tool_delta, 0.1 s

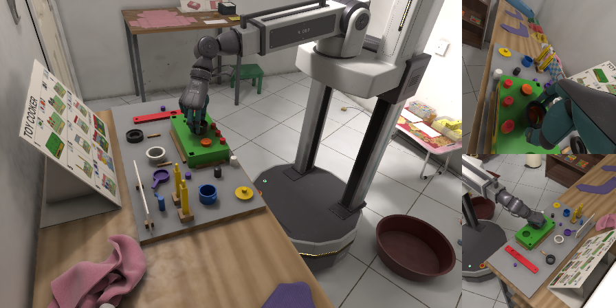R -80 538 842, -1 100 -2, -28 -2 -96, 47, tips 15 16 122, 24 78 123, 6 77 123, -8 29 64, -17 31 56. Base. Camera 1473, 2 61 79, 100 -4 0

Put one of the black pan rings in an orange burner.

R500500506499500500485t501514497i500493500m500491498r500500499l501500502
